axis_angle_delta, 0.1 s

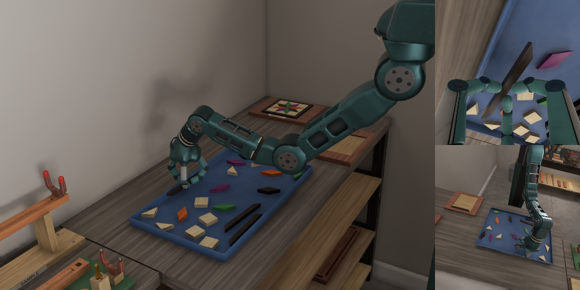R 638 118 51, 1 0 -100, -100 1 -1, 20, tips 0 -20 137, 15 9 136, -15 8 136. Base. Camera -191 1090 791, 53 -73 -43, -82 -57 -5

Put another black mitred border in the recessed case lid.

position: 0.8 -2.6 0.2; rotation: 0.00 0.00 -1.00 3.5; gripper: 1.6; thumb: 0.0 0.3 -0.1; index: -0.1 0.0 -0.1; middle: 0.1 -0.1 -0.1
base: 0.0 0.0 0.0
